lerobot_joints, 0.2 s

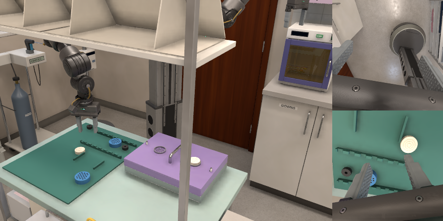R joints 90 106 -112 116 -69 -9 -43, 210 -606 134, 1 0 -100, -63 -78 -1, 55. L joints -12 140 26 114 -72 46 139, 399 411 511, 0 0 -100, 0 -100 0, 110. Torso joints 929. Base. Camera 1314 -957 760, -75 50 -43, 55 83 1
{"right_j1.pos": 89.6, "right_j2.pos": 106.2, "right_j3.pos": -111.9, "right_j4.pos": 115.6, "right_j5.pos": -69.3, "right_j6.pos": -9.1, "right_j7.pos": -43.3, "right_grip.pos": 50, "left_j1.pos": -11.6, "left_j2.pos": 139.7, "left_j3.pos": 26.4, "left_j4.pos": 114.2, "left_j5.pos": -71.9, "left_j6.pos": 46.3, "left_j7.pos": 139.4, "left_grip.pos": 100, "t1.pos": 929.1, "forward.pos": 0.0, "left.pos": 0.0, "turn_left.pos": 0.0}

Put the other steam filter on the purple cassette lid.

{"right_j1.pos": 87.6, "right_j2.pos": 110.3, "right_j3.pos": -114.5, "right_j4.pos": 111.2, "right_j5.pos": -64.5, "right_j6.pos": -8.8, "right_j7.pos": -55.0, "right_grip.pos": 50, "left_j1.pos": -11.9, "left_j2.pos": 139.8, "left_j3.pos": 26.4, "left_j4.pos": 114.0, "left_j5.pos": -71.8, "left_j6.pos": 46.3, "left_j7.pos": 139.4, "left_grip.pos": 100, "t1.pos": 929.1, "forward.pos": 0.1, "left.pos": -0.1, "turn_left.pos": 0.0}
